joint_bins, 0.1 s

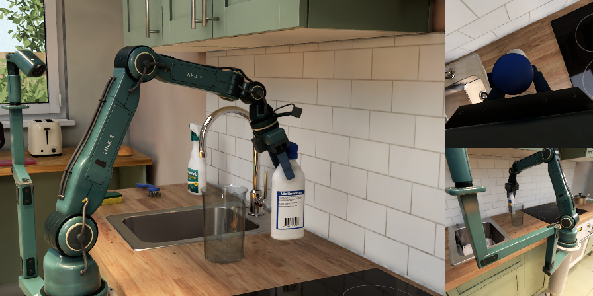R joints -3 21 87 14 49 10, 544 -21 1126, 38 -14 -92, -33 -94 0, 48. Camera -323 -1019 1379, 55 82 -14, 83 -56 0

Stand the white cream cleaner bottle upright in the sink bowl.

122 129 126 121 129 124 98
